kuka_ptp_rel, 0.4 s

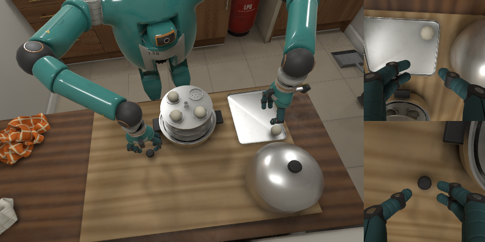R joints 107 54 -97 86 103 -71 -39, 542 -170 82, 0 0 -100, 0 100 0, 41, tips 0 -30 146, 12 29 147, -12 28 147. L joints 108 62 -91 73 -74 84 22, 583 273 162, 0 0 -100, 98 -18 0, 46, tips 0 32 146, 12 -31 147, -12 -31 147. Torso joints 457. Base. Camera 887 -83 805, -50 8 -86, 27 96 -7

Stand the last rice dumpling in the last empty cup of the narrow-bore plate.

L: PTP_REL {A1 -7.24, A2 -0.51, A3 -0.54, A4 -6.58, A5 -1.60, A6 -5.25, A7 -7.71}
L: GRIP(46.2)
